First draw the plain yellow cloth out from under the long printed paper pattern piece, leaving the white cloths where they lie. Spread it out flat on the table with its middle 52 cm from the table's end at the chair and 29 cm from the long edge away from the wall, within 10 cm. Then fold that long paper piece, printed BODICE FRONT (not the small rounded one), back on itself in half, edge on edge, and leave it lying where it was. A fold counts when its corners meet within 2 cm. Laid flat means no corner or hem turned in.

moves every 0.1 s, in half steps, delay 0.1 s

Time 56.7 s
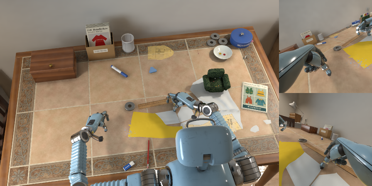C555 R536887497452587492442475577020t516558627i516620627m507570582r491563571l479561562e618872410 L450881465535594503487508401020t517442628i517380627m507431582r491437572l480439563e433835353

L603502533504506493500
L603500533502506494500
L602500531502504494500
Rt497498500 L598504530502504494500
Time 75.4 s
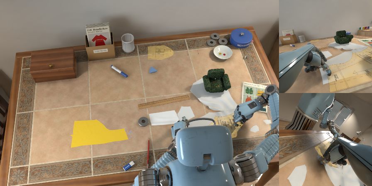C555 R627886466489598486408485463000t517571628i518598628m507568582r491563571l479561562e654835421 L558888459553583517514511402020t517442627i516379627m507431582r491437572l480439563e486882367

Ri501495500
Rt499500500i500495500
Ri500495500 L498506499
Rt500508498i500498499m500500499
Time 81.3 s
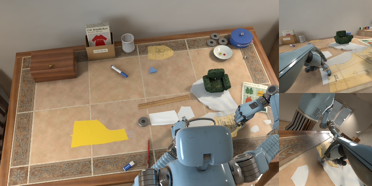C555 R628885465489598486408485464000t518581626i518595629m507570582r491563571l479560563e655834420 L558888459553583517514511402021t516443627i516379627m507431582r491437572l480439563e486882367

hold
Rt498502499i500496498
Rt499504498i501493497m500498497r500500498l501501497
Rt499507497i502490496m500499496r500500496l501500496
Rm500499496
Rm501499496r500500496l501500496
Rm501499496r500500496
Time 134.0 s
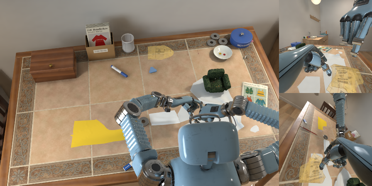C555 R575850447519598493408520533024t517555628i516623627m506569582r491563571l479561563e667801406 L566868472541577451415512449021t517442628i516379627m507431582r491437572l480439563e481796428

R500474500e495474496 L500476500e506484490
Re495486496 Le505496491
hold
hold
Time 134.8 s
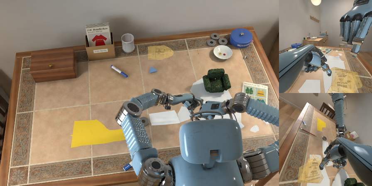C555 R575846447519598493408520534024t517555628i516623627m506569582r491563571l479561563e667798405 L566864472541577451415512449021t517442628i516379627m507431582r491437572l480439563e482794426

R513518503500520503500 L487518491502476501500
R517526504502528507500t499499500 L481522489502468501500
R521530502505532507500 L479524488502466501500
R521532502503534505500 L479526488502466501500
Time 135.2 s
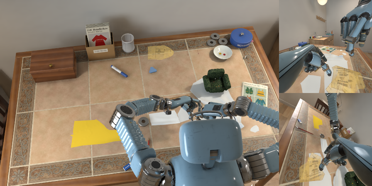C555 R578850448515599491414517549029t517552628i516626627m507569582r491563571l479561563e670799398 L563868471548578460426512434021t517442628i516379627m507431582r491437572l480439563e470797420

R521532502502534507500 L480528486502468501500
R521532502504534508500 L480528486502468501500
R523532504505534507500 L480526486502466501500
R521530502503534505500 L480526486503466503500
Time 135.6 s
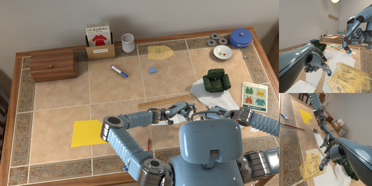C555 R582857448506599491429511570028t516552628i516626627m507569582r491563571l479561563e672805389 L560874469556579474445512418021t517442628i516379627m507431582r491437572l480439563e461810409

R521532502503534505500 L479528488503466503500
R523532504503534505500 L482526487502468501500
R523532504503534505500 L486522488502472501500
R521534502503534505500 L491512495502482501500
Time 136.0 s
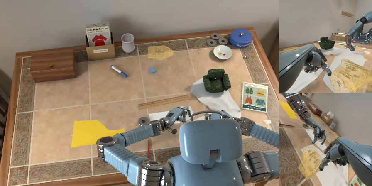C555 R586863449500600492446507584028t516552628i516626627m507569582r491563571l479561563e672812382 L556879467558580487464512408021t517442628i516379627m507431582r491437572l480439563e458823396

R520534504503534505500
R522532505503534505500
R523532504503534505500 L501500498
R523534501503534505500
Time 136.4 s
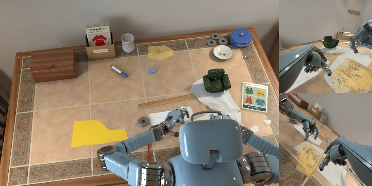C555 R591871450493600494469503595028t516552628i516626627m507569582r491563571l479561563e667824372 L555881467559581492471512405021t517442628i516379627m507431582r491437572l480439563e459829391

R520534501503534505500
R517530501503528505500 L500500500
R514522502502522504500
R509512502502514501500
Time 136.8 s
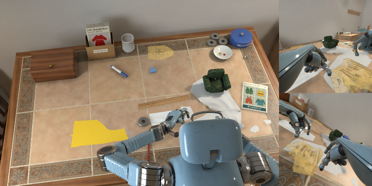C555 R595878451487599500495500600028t516552628i516626627m507569582r491563571l479561563e659836360 L555881467559581492471512405021t517442628i516379627m507431582r491437572l480439563e459829391

R503504500
hold
hold
R497506500 L503514487
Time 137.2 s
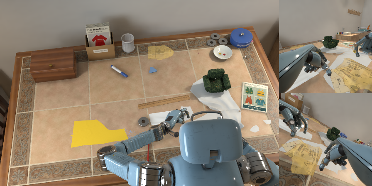C555 R596879451486599501499499600028t516552628i516626627m507569582r491563571l479561563e657837359 L555881467559581492471512405021t517442628i516379627m507431582r491437572l480439563e459829391

R493512499499500502500 L507530477500500497500
R493516499499502502500 L507536480
R494516500 L506532490
R494516500500502500500 L504520495
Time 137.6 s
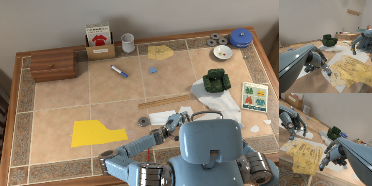C555 R595881451486599500500500600028t516552628i516626627m507569582r491563571l479561563e656839359 L556886463560580492471512405021t517442628i516379627m507431582r491437572l480439563e461833387

R494514500
R493514499500504500500
R492512501500504500500
R489510501500506500500 Lt498500500
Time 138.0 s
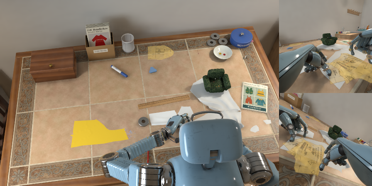C555 R594885451486599500502500600028t516552628i516626627m507569582r491563571l479561563e652842358 L556888463560580492471512405020t517442628i516379627m507431582r491437572l480439563e462835386

R486510501500506500500
R484508500500506500500
R487504500500506500500
R489502501500506500500
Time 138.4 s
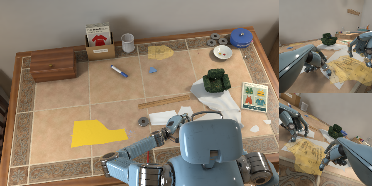C555 R591887451486599501506500600028t516552628i516626627m507569582r491563571l479561563e648845358 L556888463560580492471512405020t517442628i516379627m507431582r491437572l480439563e462835386

R492502501 Lt498501500
R493500499500502500500 Lt497501499
hold
hold
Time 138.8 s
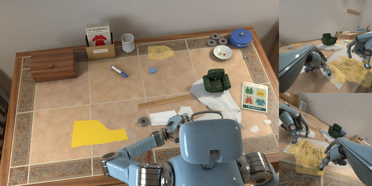C555 R589887451486599501509500600028t516552628i516626627m507569582r491563571l479561563e645847358 L556888463560580492471512405020t517442627i516379627m507431582r491437572l480439563e462835386

hold
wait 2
R497500500500504500500 Lt497502500
R493500502500506500500 L499500502
R490500502500508500500 L496492502t497502500
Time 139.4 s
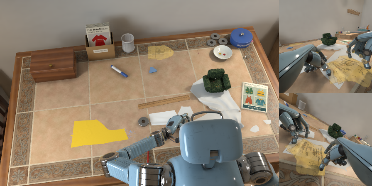C555 R588887452486599502511500599028t516552628i516626627m507569582r491563571l479561563e643848358 L556888463560580492471512405020t516442627i516379627m507431582r491437572l480439563e462835386

R492500504500510500500 L496484502
R490500502500512500500 L496474502t499500500
R489500504500512500500 L496468502t500499500e484474515
R489500504500510500500 L496474502e487476515
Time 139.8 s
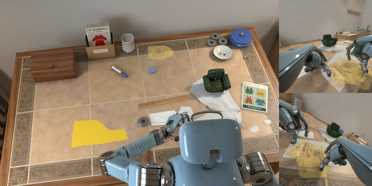C555 R586887453486599503520500598028t516552628i516626627m507569582r491563571l479561563e637852358 L555883463560580492471512405021t516443628i516379627m506431582r491437572l480439563e459831388

R492500501500508500500 L499484502e492486509
R496500499 L500492500e497496503
Le499498502
hold
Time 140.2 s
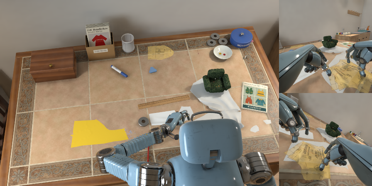C555 R585887453486599503523500597028t516552628i516626627m507569582r491563571l479561563e634853358 L555881464560580492471512405020t517442628i516379627m507431582r491437572l480439563e458830389

hold
R492484494506490500500e518492497
R480470486514480499500e530484489 L501502498
R467476477518476500500 L501510496
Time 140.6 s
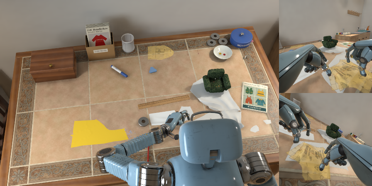C555 R583884452486599507516495599028t516552628i516626627m507569582r491563571l479561563e637851357 L555881464560580492471512405020t517442628i516379627m507431582r491437572l480439563e458830389

R455492470519474503500 L501518490
R453506468519474503500 L499524489500502503500
R462514473514480502500 L499526492
R479520485507488501500 L501524496
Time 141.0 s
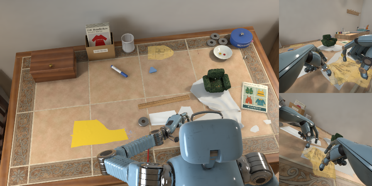C555 R574884446483597518498482598028t516552628i516626627m507569582r491563571l479561563e639849350 L555886462559581492470512405020t517442628i516379627m507431582r491437572l480439563e459832387

R491524495 L501518498
R498516499 L500510500
hold
Rt500499500
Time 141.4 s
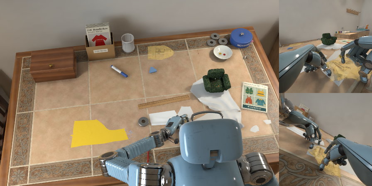C555 R572887445483597518496481598028t516553628i516626627m507569582r491563571l479561563e639849349 L555888462559581492470512405020t517442628i516379627m507431582r491437572l480439563e460833386

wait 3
R503504500t499498500
Lt498500500
hold
R500506500
hold
Lt497501499
hold
Rt499498500
R499504502500502500500
R496504502500506500500
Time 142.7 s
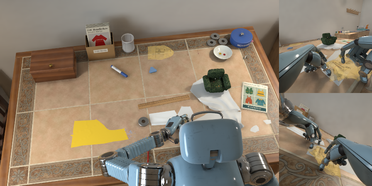C555 R572887445483597518496481598029t516552628i516626627m507569582r491563571l479561563e639850349 L555888461559581492470512405020t517442627i516379627m507431582r491437572l480439563e460833386

R492506504500508500500
R488506505500510500500
R489504507501510498500 Lt497502500
R489506507501508498500
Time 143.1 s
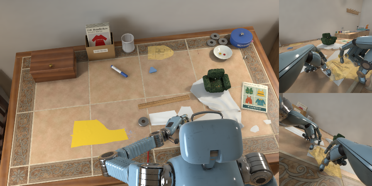C555 R571887446483597518502482598030t515551628i516626627m507569582r491563571l479561563e633852349 L555888461559581492470512405020t516441627i516379627m507431582r491437572l480439563e460833386

R490506505502508501500
R495506503t501500500 Lt497502499
hold
hold
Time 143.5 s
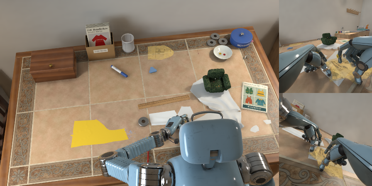C555 R569887447484597520506481598030t516551628i516626627m507569582r491563571l479561563e629854348 L555888462559581492470512405020t516442627i516379627m507431582r491437572l480439563e460833386

hold
hold
hold
R499506502498502499500
R500508503493502499500 Lt497503500
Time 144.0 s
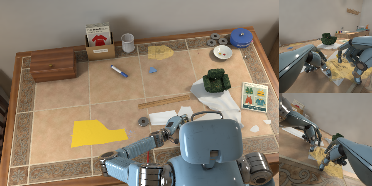C555 R569887447484597519507482598030t516551628i516626627m507569582r491563571l479561563e629854349 L555888461559581492470512405020t516442627i516379627m507431582r491437572l480439563e460833386

R500510506486502501500
R502512507482502503500t500500499
R502512504480502504500
R500510503485500503500
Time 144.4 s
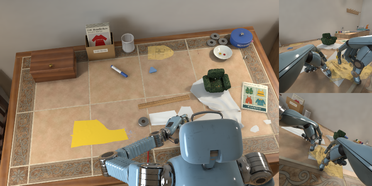C555 R569888448482598507508494600028t517553628i516626627m507569582r491563571l479561563e629855354 L555888462559581492470512405021t516443628i516379627m507432582r491437572l480439563e460833386

R500508503490500502500 L498502499
L496494502500498497500t497501499
R503506500498500499500t499497500 L493484502500498494500
R501506498 L497480497500498494500t499500500
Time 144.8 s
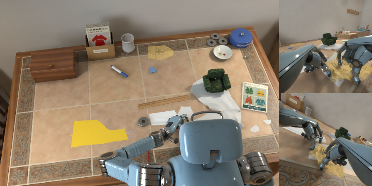C555 R569889448481598503508499600027t517554628i516626627m507569582r491563571l479561563e629855356 L555887462560579492471512405021t516443627i516379627m506431582r491437572l480439563e459833386

Rt499496499 L504482493498496496500t500499500
L510492488498496496500
Ri500501500 L513504488501496496500
Rt498497500 L509516492500498497500
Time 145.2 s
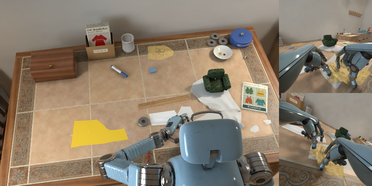C555 R569889448481598503507499600028t517553628i516626627m507569582r491563571l479561563e629855356 L556885460563577493474512404020t517442628i516379627m507431582r491437572l480439563e460835382

L503520497
Ri499501501 L500518500
L500512500
hold
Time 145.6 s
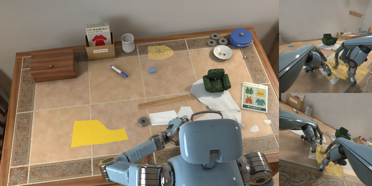C555 R569889448481598503507499600031t516551628i516627628m507569582r491563571l479561563e629855356 L557888459563577493474512404020t517442628i516379627m507431582r491437572l480439563e462837381

hold
Rt500501500i500498500m500500499 Lt499500500
Rt501504500i501495500m501499496r500500497l501500497
Rt501506500i501492500r500499496l501500496
Rm501499496
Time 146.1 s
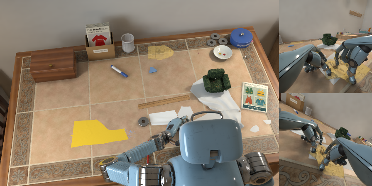C555 R569889448481598503507499600026t517553628i516623627m507569581r491563569l480561561e629855356 L557888459563577493474512404020t517442628i516379627m507431582r491437572l480439563e462837381

Rt499505500m500499496r500500496l501500496 Lt498501500
Rt499504500i500497500m500499496r500500496
Rm500499496l501500497
Ri500499500m500499496r499500497l500501497
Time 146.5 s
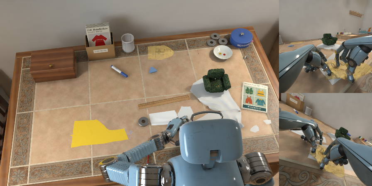C555 R569889448481598503508499600020t517557628i517619627m507569580r491562565l480561556e629855356 L557888459563577493474512404020t517442628i516379627m507431582r491437572l480439563e462837381

Rr499501498l500501499
Rm501499496r499501500l500500501
Rr500501502l501499502 Lt497501500
Rm501499497r500500503l501499503
R503502500m500499498r500500503l501500503
R503494500497500497500m500499499r500500503 L500504500t497501499
R509490502497502495500l501500502
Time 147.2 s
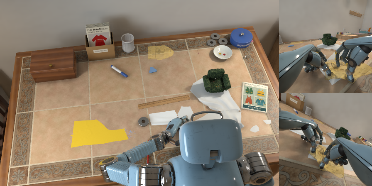C555 R569888448482598502508500600019t517558628i517619627m507569579r491563567l479561559e629855356 L557888459563577493474512404020t517442628i516379627m507431582r491437572l480439563e462837381

R520492504498504493500i500501500m501500500r500500502
R532496506501502493500e519494506
R543500505t499494500i500508500m500500502r500500503l500500502e534486503
R549502507
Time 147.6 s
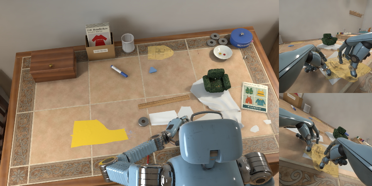C555 R576887449486599502509499600021t517557628i517621627m507569580r491563569l479561561e633853357 L557888459563577493474512404020t516442627i516379627m507431582r491437572l480439563e462837381

R552502507l501500502
R547502506l501500501
R543502505
R535504506
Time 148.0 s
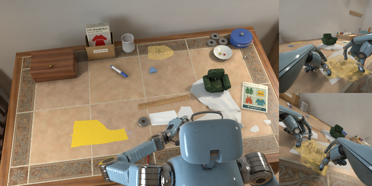C555 R586888450486599502509499600029t517552628i517626627m507569581r491563571l480560563e641849355 L557888459563577493474512404020t516442627i516379627m507431582r491437572l480439563e462837381

R523508504498502499500
R512508502 Lt497502499
R504508501500500500500i499500500
hold
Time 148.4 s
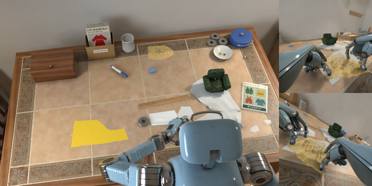C555 R589889451486599502509500600029t517552628i517626627m507569581r491563571l480560563e643848355 L557888459563577493474512404020t516441627i516379627m507431582r491437572l480439563e462837381

Lt496503500
R501508498
Rt498500500
Ri500500501
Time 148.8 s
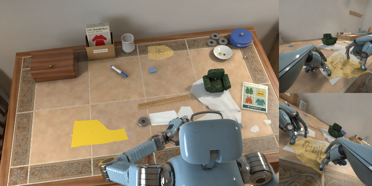C555 R589889451486599502509500600029t517552628i516626627m507569581r491563571l480560563e643848355 L557888459563577493474512404021t516443628i516379627m507431582r491437572l480439563e462837381

hold
hold
hold
Rt498499499 Lt497502499
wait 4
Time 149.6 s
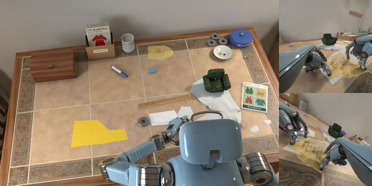C555 R589889451486599502509499600028t516553628i516626627m507569581r491563571l480560563e643848355 L557888459563577493474512404020t516442627i516379627m507431582r491437572l480439563e462837381

hold
Rt498497499
R503500500499498502500
R504484498500494506500
R512466502504490511500t499497500
R520456507504488514500t500498500
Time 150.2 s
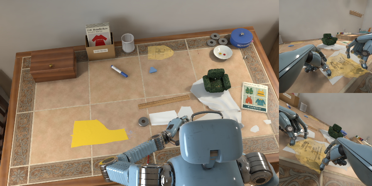C555 R590886451483599502506499600028t516553628i516626628m506569581r491563571l480560563e645847355 L557888459563577493474512404020t516442627i516379627m507431582r491437572l480439563e462837381

R528458510504488514500t500499500e563450506
R528466510505490512500 Lt496502499
R520478507504492508500
R509490502
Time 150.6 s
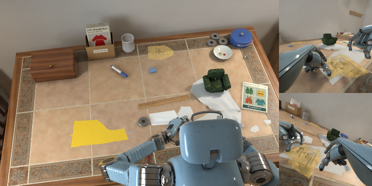C555 R595878453473596504497495600029t516552628i516626628m506569581r491563571l480560563e659836355 L557888459563577493474512404020t516442627i516379627m507431582r491437572l480439563e462837381

hold
R500500500
hold
L499504502503498500500
L497504500503494500500
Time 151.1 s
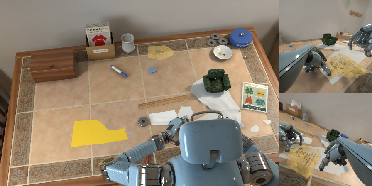C555 R596877453473596504497495600029t516552628i516626628m506569581r491563571l480560563e659835355 L557888459564577493475512404020t516442627i516379627m507431582r491437572l480439563e462838381

L497504497500490500500t497503499
L497504497500486500500
L494504498500482500500
L494504498502478501500
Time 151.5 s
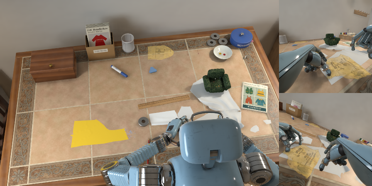C555 R596877453473596504497495600029t516552628i516626628m506569581r491563571l480560563e659835355 L556888459564577499485512402020t516442627i516379627m507431582r491437572l480439563e464842375

L494504498502478501500
L495504496500480500500
L495504496501482498500
L495504496503486500500
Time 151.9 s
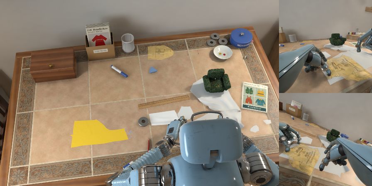C555 R596877453473596504497495600029t516552628i516626628m506569581r491563571l480560563e659835355 L555888459564577508498512401020t516442627i516379627m507431582r491437572l480439563e469848368

L497504497502490501500
Lt497504500
L500504500500498500500
hold
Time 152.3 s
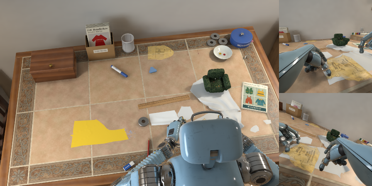C555 R596877453473596504497495600029t516552628i516626628m506569581r491563571l480560563e659835355 L554888459563577512504512401021t516443628i516379627m507432582r491437572l480439563e473851363

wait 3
L498496499t497502499
L498484499
L490472497t498501499
L480466493t500499500
